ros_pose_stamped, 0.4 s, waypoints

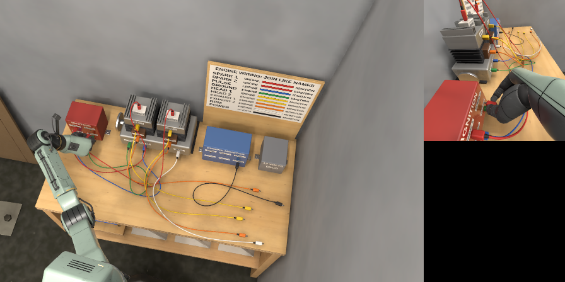R 665 419 106, 59 19 -79, -2 -97 -26, 0, tips 22 43 147, 21 70 149, 8 54 75, -14 53 67. Base. Camera 36 -247 1746, 43 8 -90, 30 -95 6
pose: {position: {x: 0.6647, y: 0.4188, z: 0.1060}, orientation: {x: -0.944, y: 0.050, z: -0.304, w: 0.119}}
gripper: {position: 0.0005}
thumb: {thumb_x: 0.0224, thumb_y: 0.0428, thumb_z: 0.1474}
index: {index_x: 0.0215, index_y: 0.0704, index_z: 0.1492}
middle: {middle_x: 0.0083, middle_y: 0.0545, middle_z: 0.0749}
ring: {ring_x: -0.0136, ring_y: 0.0525, ring_z: 0.0670}
base: {forward: 0.0000, left: 0.0000, turn_left: 0.000}

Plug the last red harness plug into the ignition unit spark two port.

pose: {position: {x: 0.6758, y: 0.4200, z: 0.1049}, orientation: {x: -0.941, y: 0.033, z: -0.313, w: 0.127}}
gripper: {position: 0.0000}
thumb: {thumb_x: 0.0241, thumb_y: 0.0549, thumb_z: 0.1434}
index: {index_x: 0.0236, index_y: 0.0569, index_z: 0.1443}
middle: {middle_x: 0.0083, middle_y: 0.0545, middle_z: 0.0751}
ring: {ring_x: -0.0136, ring_y: 0.0515, ring_z: 0.0670}
